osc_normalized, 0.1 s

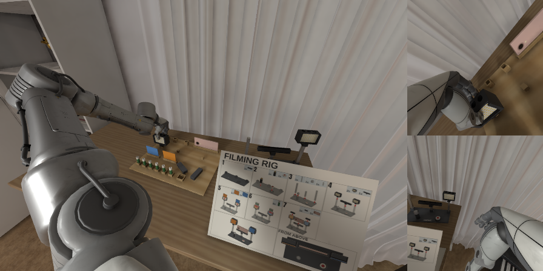R 649 -146 320, -10 28 -95, 98 21 -4, 104, tips 9 -10 133, 25 112 135, 7 113 135, -11 113 131. L 462 786 92, -10 23 -97, -92 -40 0, 28, tips 15 -28 134, 26 -72 135, 7 -72 135, -11 -47 60. Base. Head 46 33. Camera 122 72 586, 58 61 -55, 72 -69 0

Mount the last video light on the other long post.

[0.000, 0.000, 0.000, 0.000, 0.000, 0.000, -1.00, 0.000, 0.000, 0.000, 0.000, 0.000, 0.000, 0.000, 0.000, 0.000, 0.000, 0.000, 0.000, -0.001, 0.000, 0.025, 0.000, 0.000, 0.000, 0.75, 0.000, 0.000, 0.000, 0.000, 0.000, 0.000, 0.000, 0.000, 0.000, 0.000, 0.000, 0.000, 0.000, 0.000, 0.000, 0.000, 0.000]
